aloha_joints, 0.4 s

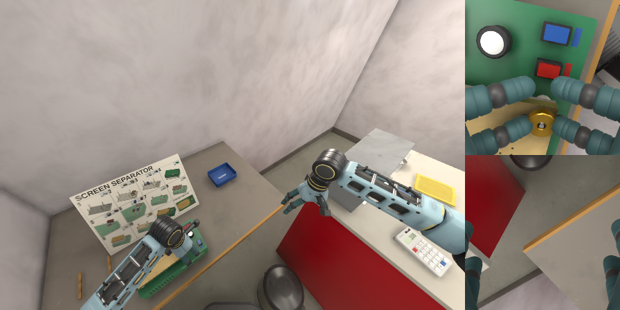R joints 47 61 -56 116 70 -94 -42, 418 -258 255, 0 0 -100, 0 100 0, 112, tips 19 -66 131, 19 66 131, -19 66 131, -19 -66 131. L joints -11 26 -24 118 19 -91 79, 326 177 94, 7 -5 -100, -68 -73 -1, 10, tips 19 13 109, 19 -13 109, -19 -15 110, -19 15 110. Torso joints 921. Base. Head 0 43. Camera 135 -1 776, 73 0 -68, 0 -100 0
[-0.194, 0.449, -0.420, 2.066, 0.325, -1.596, 1.382, 0.09, 0.019, 0.013, 0.109, 0.019, -0.013, 0.109, -0.019, -0.015, 0.110, -0.019, 0.015, 0.110, 0.815, 1.065, -0.973, 2.019, 1.225, -1.636, -0.738, 1.00, 0.019, -0.066, 0.131, 0.019, 0.066, 0.131, -0.019, 0.066, 0.131, -0.019, -0.066, 0.131, 0.921, 0.000, 0.000, 0.000, 0.000, 0.751]

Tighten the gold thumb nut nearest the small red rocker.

[-0.052, 0.669, -0.619, 2.062, 0.568, -1.534, 0.633, 0.09, 0.019, 0.013, 0.109, 0.019, -0.013, 0.109, -0.019, -0.012, 0.109, -0.019, 0.012, 0.109, 0.816, 1.066, -0.973, 2.020, 1.226, -1.637, -0.737, 1.00, 0.019, -0.066, 0.131, 0.019, 0.066, 0.131, -0.019, 0.066, 0.131, -0.019, -0.066, 0.131, 0.920, 0.000, 0.000, 0.000, -0.001, 0.751]
